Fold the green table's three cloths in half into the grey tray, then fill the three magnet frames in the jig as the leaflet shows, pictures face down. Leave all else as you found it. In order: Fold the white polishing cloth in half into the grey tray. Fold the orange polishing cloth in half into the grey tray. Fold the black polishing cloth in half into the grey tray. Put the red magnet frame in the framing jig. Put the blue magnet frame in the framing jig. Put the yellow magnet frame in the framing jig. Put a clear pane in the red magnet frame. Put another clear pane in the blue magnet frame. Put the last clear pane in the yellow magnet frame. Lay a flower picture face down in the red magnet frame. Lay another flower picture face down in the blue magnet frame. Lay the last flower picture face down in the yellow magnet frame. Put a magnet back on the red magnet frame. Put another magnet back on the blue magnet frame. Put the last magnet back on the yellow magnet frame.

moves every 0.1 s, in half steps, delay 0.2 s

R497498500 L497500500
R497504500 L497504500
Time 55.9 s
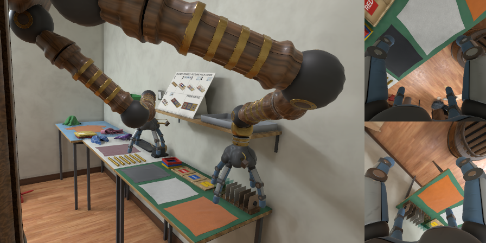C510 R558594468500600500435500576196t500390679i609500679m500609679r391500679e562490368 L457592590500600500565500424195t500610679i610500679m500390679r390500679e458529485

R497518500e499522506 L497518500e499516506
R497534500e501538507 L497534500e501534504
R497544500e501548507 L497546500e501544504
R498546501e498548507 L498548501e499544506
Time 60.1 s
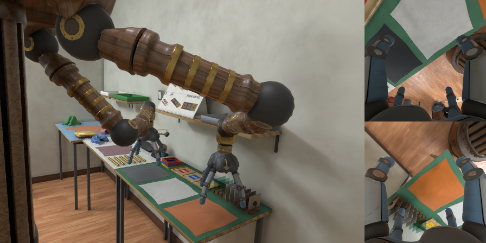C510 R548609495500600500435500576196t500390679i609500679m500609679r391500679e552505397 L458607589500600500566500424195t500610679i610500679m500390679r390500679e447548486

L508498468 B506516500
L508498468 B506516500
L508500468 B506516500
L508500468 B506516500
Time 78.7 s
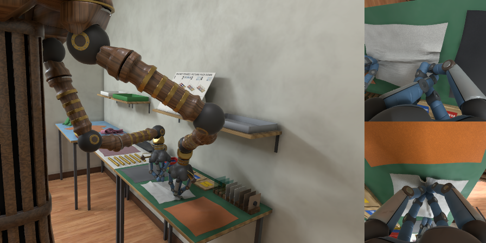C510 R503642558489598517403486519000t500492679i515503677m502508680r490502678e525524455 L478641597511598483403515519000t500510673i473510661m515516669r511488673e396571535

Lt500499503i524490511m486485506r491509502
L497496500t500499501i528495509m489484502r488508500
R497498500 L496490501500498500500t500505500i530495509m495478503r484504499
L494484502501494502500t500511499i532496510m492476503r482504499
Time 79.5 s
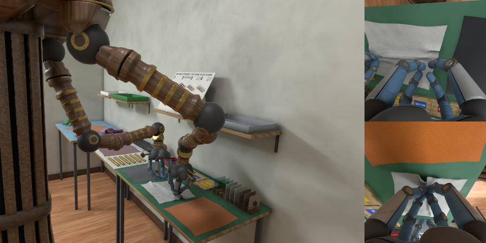C510 R503641559489598517403486519000t500492679i515503677m502508680r490502678e525524455 L477637597511598485401513510035t500528679i520503676m502474678r473497678e395572534

L487488503502472506500t500505499
L487490503503474508500
L487492503505474506500t500501500e510494487
L485492504504472505500
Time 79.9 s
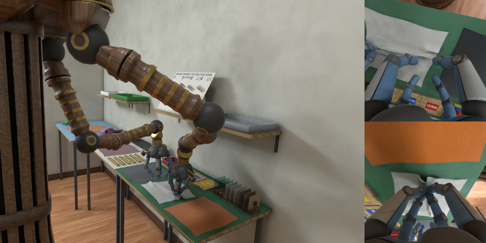C510 R503641559489598517403486519000t500492679i515503677m502508680r490502678e525524455 L474634598509599490401508490058t500539678i539500679m500461679r460500678e394572532

L487494503504472505500
L487494503503474508500
L488494501503474508500
L488496504505474506500
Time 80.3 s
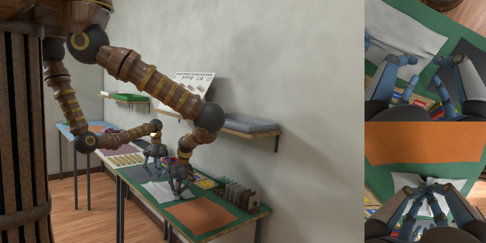C510 R503641559489598517403486519000t500492679i515503677m502508680r490502678e525524455 L472633599507600494405504470059t500540679i540500679m500460679r460500678e394571529

L488498504505474506500
L488496501504474505500
L488496501504478505500
L490498503502482506500
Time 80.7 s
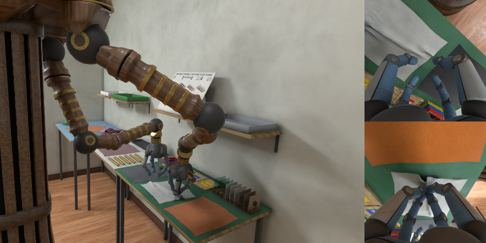C510 R503641559489598517403486519000t500492679i515503677m502508680r490502678e525524455 L470632600503600498413502451059t500540679i540500679m500460679r460500678e394571527

L493498501501488504500
L494498499501492502500
L497500500
hold
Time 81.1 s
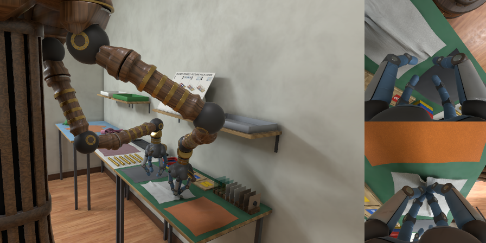C510 R503641559489598517403486519000t500492679i515503677m502508680r490502678e525524455 L468632600500600500418500442059t500540679i540500679m500460679r460500678e395570526

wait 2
L497498500t500507503i511500503m500493503r489500504
Lt500527506i534500507m500472506r468500506
Lt500551504i579500495m500448504r420500494
Lt500554499i587500480m500441498r413500481
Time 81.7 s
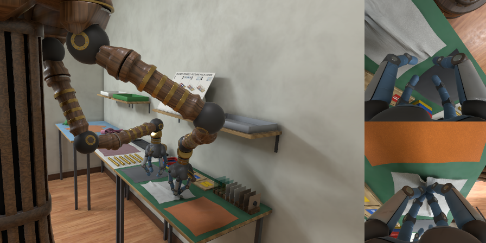C510 R503641559489598517403486519000t500492679i515503677m502508680r490502678e525524455 L468632600500600500418500442067t500544681i546500681m500457680r454500681e395570526

Lt500540495i567500474m500456494r431500474
Lt500522495
Lt500511497i515500489r486500489
Lr494500495
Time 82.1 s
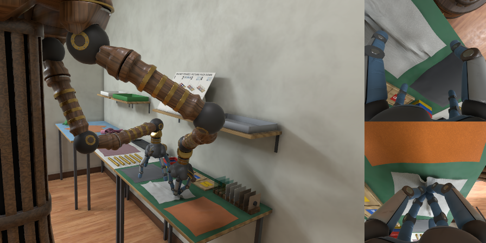C510 R503641559489598517403486519000t500492679i515503677m502508680r490502678e525524455 L468632600500600500418500442182t500600682i631500669m500399682r369500669e395570526

Lt500502499
Lt500495500m500501500
L499500498t500488500m500507500
L498500497t500488500m500512500
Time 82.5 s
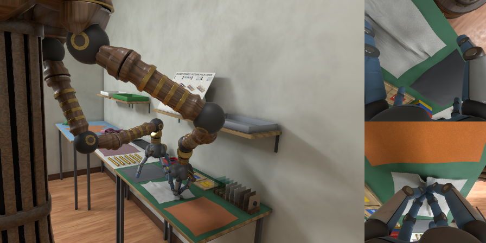C510 R503641559489598517403486519000t500492679i515503677m502508680r490502678e525524455 L468632600500600500418500442195t500611679i646500658m500391679r354500658e395570526

L498500494499502498500t500490499m500511499e508496494
L499502493t500494499m500510499e506496495
L499504493499500498500t500495500m500511500
L498504494499500498500t500495500m500512500
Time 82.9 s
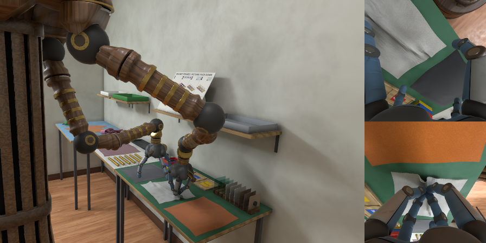C510 R503641559489598517403486519000t500492679i515503677m502508680r490502678e525524455 L469632600501600500418500443173t500596679i646500658m500404679r354500657e395570525

L498504494t500494500m500513500
L499504493497502500500t500492500m500512500
L499504493t500492500m500512500
L499504493499500498500t500492500m500512500
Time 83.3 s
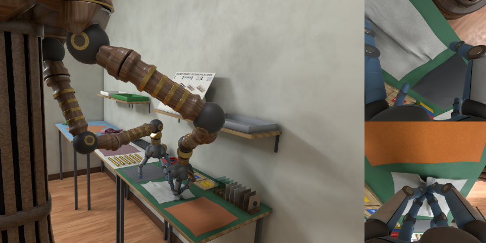C510 R503641559489598517403486519000t500492679i515503677m502508680r490502678e525524455 L469634598501600499418500443151t500589679i646500658m500418679r354500657e395571525

L498504494499500498500t500492500m500512500
L498504494499502498500t500492500m500512500
L498504494t500492500m500512500
L499506496499500498500t500492500m500512500
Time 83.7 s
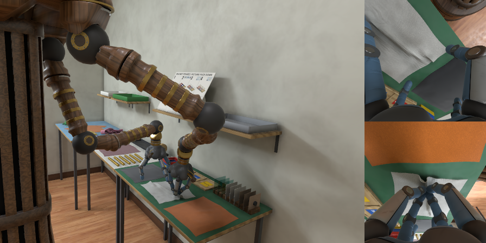C510 R503641559489598517403486519000t500492679i515503677m502508680r490502678e525524455 L469635597502600497417500444126t500579679i646500658m500432679r354500657e394571525

L499506496499500498500t500490500m500512500
L499506496t500488500m500512500
L498506497t500488500m500512500
L498506497499500498500t500488500m500512500
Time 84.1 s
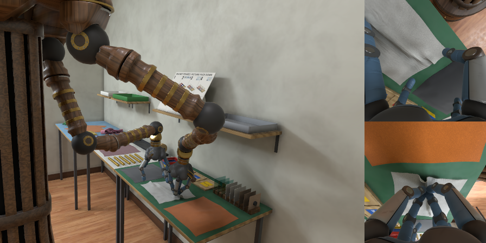C510 R503641559489598517403486519000t500492679i515503677m502508680r490502678e525524455 L470636595502600497417500444101t500567679i646500658m500447679r354500657e393571525

L498506497t500488500m500505500
L498508497t500488500m500505500
L498508497500502500500t500488500m500502500
L498508497t500499499m500504499
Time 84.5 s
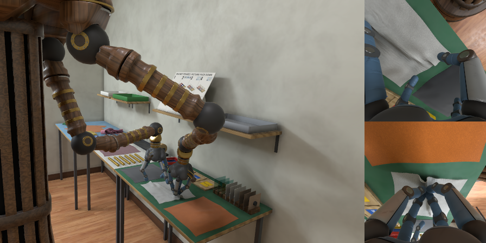C510 R503641559489598517403486519000t500492679i515503677m502508680r490502678e525524455 L470638595503600496417500444074t500552679i646500658m500458679r354500657e393571525

L498506497499500498500t500493497i498500502m500513495r504500504
L498506497t500496500i500500499m500500501r500501500
L499506498t500498501m500497501r500500499
L499508498t500499502r499500499
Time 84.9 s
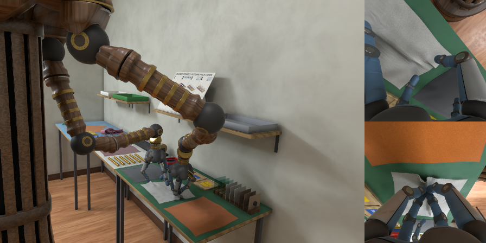C510 R503641559489598517403486519000t500492679i515503677m502508680r490502678e525524455 L470640594503600496417500445057t500543677i645500658m500466676r355500659e392572525

L497508500i503500497r496500496
L497508500i503500497r497500497
L497506500t500499500i503500497r496500496
hold
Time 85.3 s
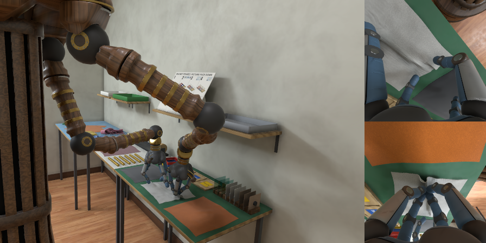C510 R503641559489598517403486519000t500492679i515503677m502508680r490502678e525524455 L470642594503600496417500445060t500541679i641500662m500460679r357500660e392572525

L497500500i503500497
Li503500497
Li503500498
hold
Li505500496
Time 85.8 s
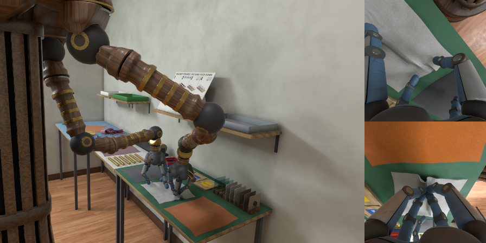C510 R503641559489598517403486519000t500492679i515503677m502508680r490502678e525524455 L470643594503600496417500445060t500540679i638500664m500460679r357500660e391572525

Li506500495
hold
hold
hold
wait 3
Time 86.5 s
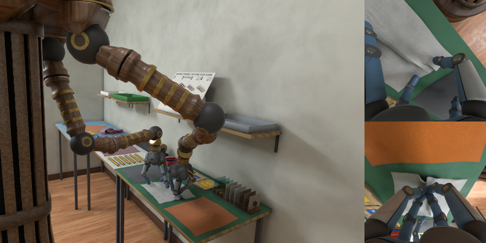C510 R503641559489598517403486519000t500492679i515503677m502508680r490502678e525524455 L470643594503600496417500445060t500540679i644500659m500460679r357500660e391572525

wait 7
L497500500
L497502500
L497502500
L497502500
L499502498
L499502498
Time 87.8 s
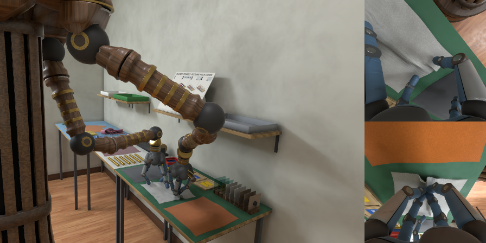C510 R503641559489598517403486519000t500492679i515503677m502508680r490502678e525524455 L470643594503600496417500445060t500540679i644500659m500460679r357500660e391572525

L497502500
L497502500
hold
L497500500
